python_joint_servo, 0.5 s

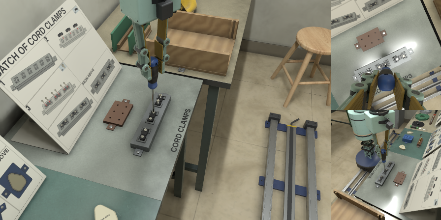R joints 45 41 91 0 48 -11, 621 -599 213, 0 -1 -100, -55 -83 1, 32. Torso joints 145. Camera 394 28 726, 21 -67 -71, -96 -29 0
arm.servo_j([0.790, 0.719, 1.587, -0.007, 0.832, -0.198])
arm.gripper.move(0.032)
torso.move(0.145)

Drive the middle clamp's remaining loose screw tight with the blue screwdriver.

arm.servo_j([0.787, 0.727, 1.584, -0.002, 0.830, 0.616])
arm.gripper.move(0.000)
